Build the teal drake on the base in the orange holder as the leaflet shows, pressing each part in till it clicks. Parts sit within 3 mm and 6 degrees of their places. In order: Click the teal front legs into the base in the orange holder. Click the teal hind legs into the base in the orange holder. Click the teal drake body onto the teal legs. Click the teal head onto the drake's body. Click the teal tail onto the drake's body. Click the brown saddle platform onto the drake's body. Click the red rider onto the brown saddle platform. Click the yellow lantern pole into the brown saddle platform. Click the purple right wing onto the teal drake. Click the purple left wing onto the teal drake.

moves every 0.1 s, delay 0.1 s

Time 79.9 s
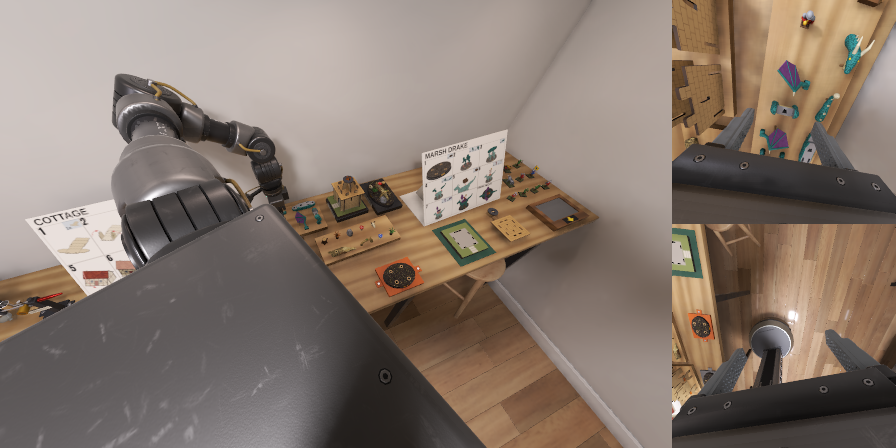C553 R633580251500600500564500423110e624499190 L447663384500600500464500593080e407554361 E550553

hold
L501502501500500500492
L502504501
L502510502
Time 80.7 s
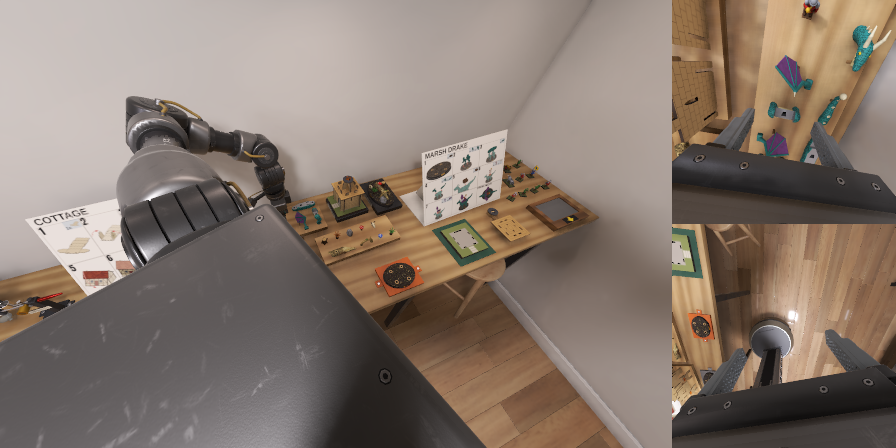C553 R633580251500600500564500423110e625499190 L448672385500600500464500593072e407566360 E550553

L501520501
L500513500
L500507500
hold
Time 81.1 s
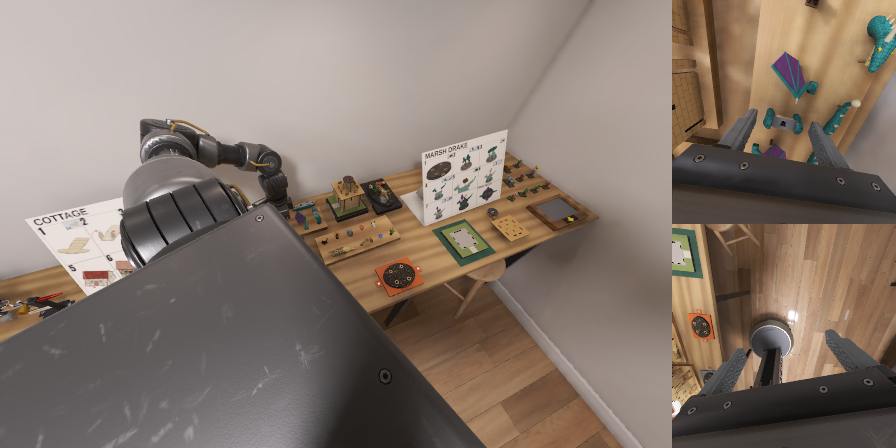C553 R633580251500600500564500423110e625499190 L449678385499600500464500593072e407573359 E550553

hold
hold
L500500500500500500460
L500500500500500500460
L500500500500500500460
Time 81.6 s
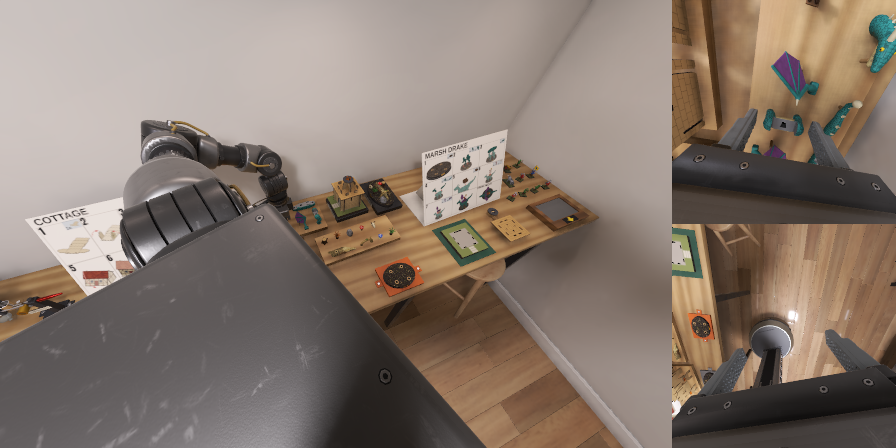C553 R633580251500600500564500423110e625499190 L449678385499600500464500593064e408573359 E550553

L500499500500500500460
L500499500500500500490
L500500500500500500490
L500500500501500500490
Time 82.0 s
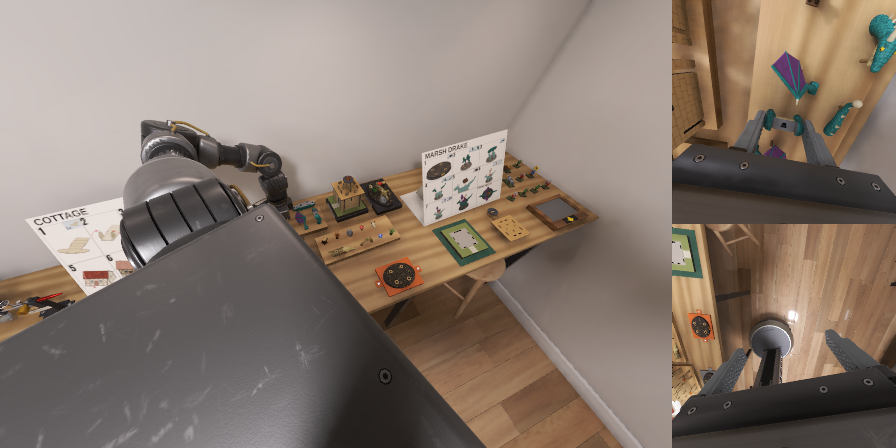C553 R633580251500600500564500423110e625499190 L449678385499600500464500593050e408573359 E550553

hold
hold
hold
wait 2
L500497500500500500500
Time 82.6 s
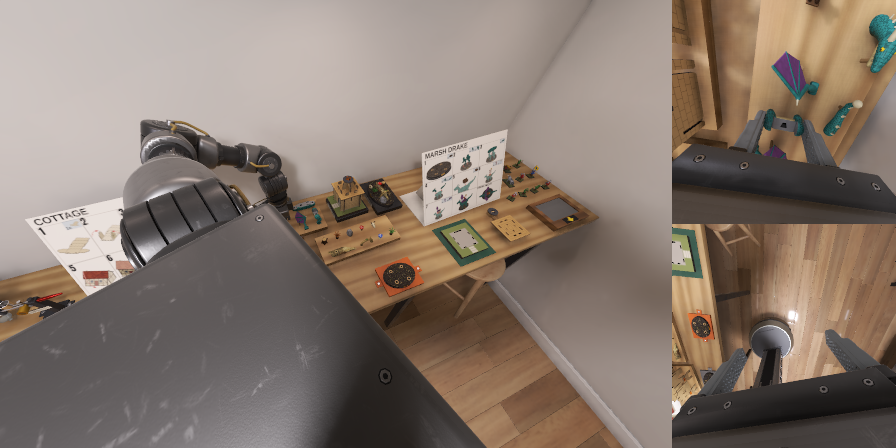C553 R633580251500600500564500423110e624499190 L449678385499600500464500593050e407573359 E550553

L500493500
L502484500500501500500
L505475499500503500500
L512465497500508500500
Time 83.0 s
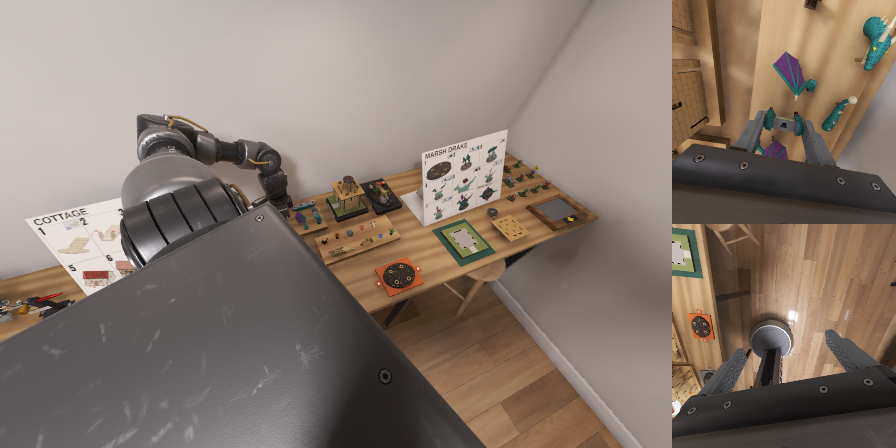C553 R633580251500600500564500423110e625499190 L450672385499600500466499594050e407568359 E550553

L520460495500514500500
L532461492500523500500
L540466489499531500500
L542478488499533500500e518526507
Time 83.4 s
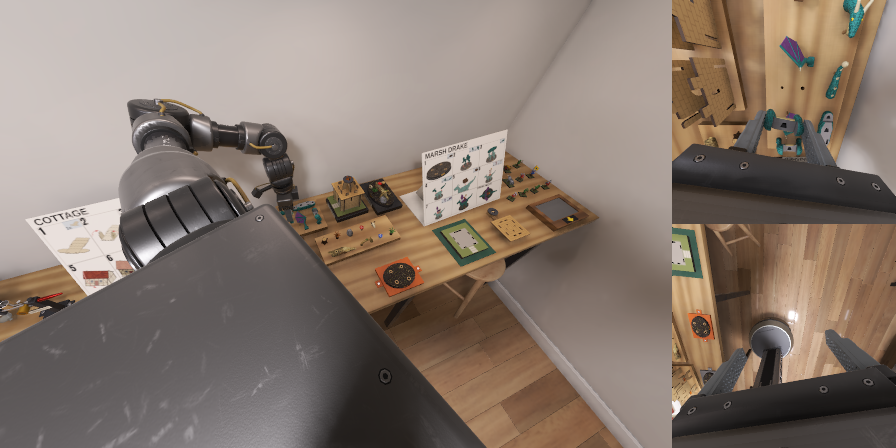C553 R633580251500600500564500423110e625499190 L461657383500600501494499600050e409566362 E550553

L539487489499532500500e525521511
L537493489499530500500e528511514
L537494488500531500500e531502516
L539496485500533500500e533498517
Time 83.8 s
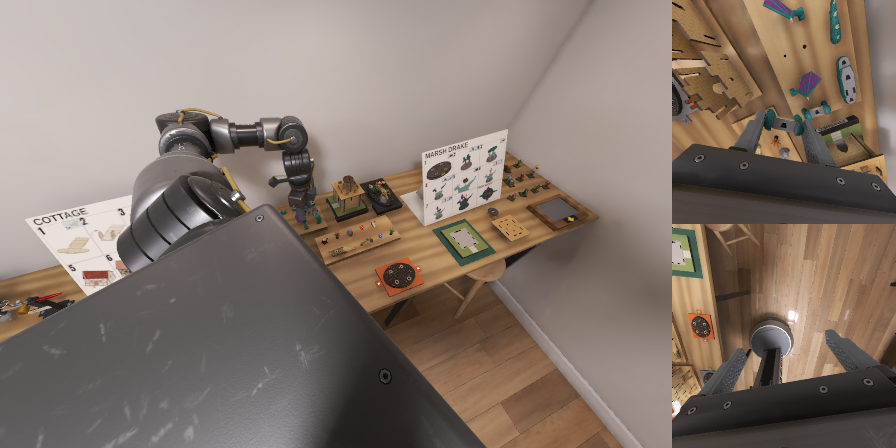C553 R633580251500600500564500423110e624499190 L476653378500600500537500593050e420571366 E550553

L541497484500535500500e537498517
L546498481500539500500e543499517
L550499478500544500500e550498517
L552499475500546500500e554498515
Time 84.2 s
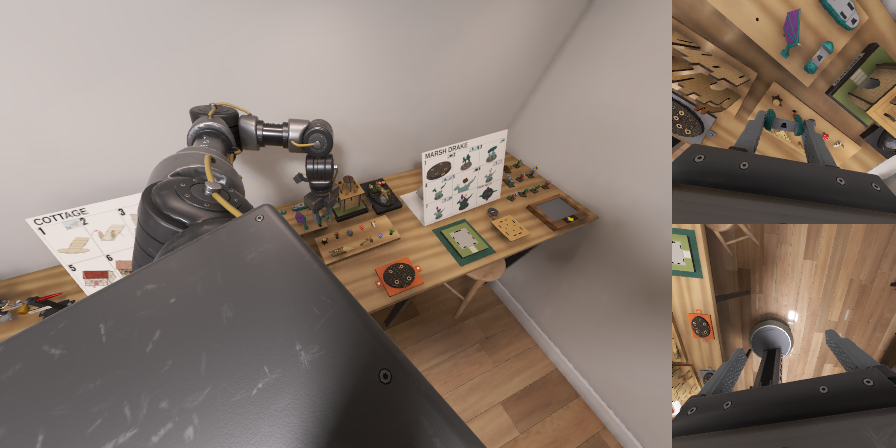C553 R633580251500600500564500423110e625499190 L494652371500600500579500561050e436570373 E550553

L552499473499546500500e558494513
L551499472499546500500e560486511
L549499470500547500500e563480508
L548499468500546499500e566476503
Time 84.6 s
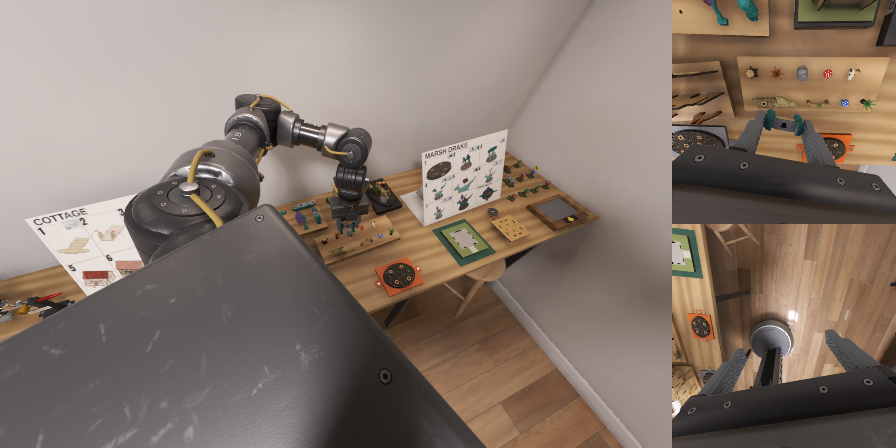C553 R633580251500600500564500423110e624499190 L514652359500600500600500500050e460566378 E550553

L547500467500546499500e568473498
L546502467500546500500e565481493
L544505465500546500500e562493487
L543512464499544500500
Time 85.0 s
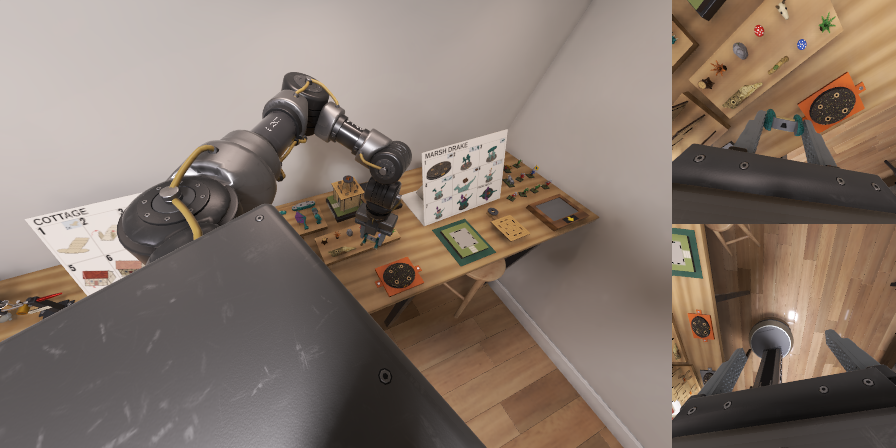C553 R633580251500600500564500423110e624499190 L533653346500600500580500440040e487558376 E550553

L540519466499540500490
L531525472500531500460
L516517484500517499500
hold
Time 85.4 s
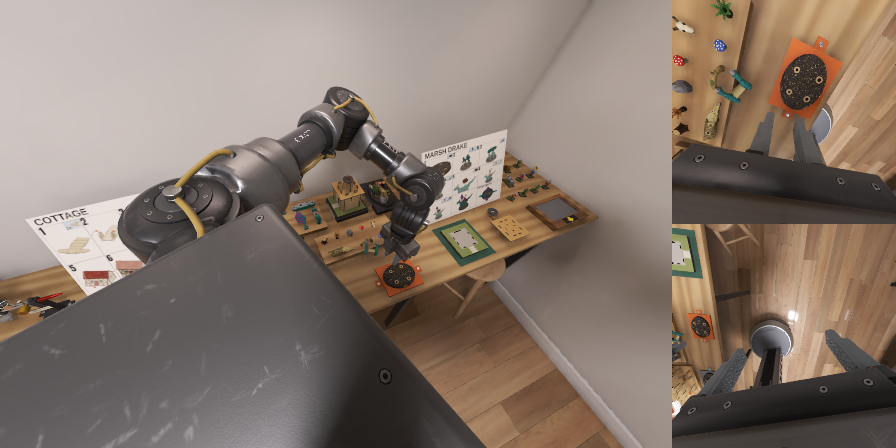C553 R633580251500600500564500423110e624499190 L545661335499600500547500412013e503564369 E550553

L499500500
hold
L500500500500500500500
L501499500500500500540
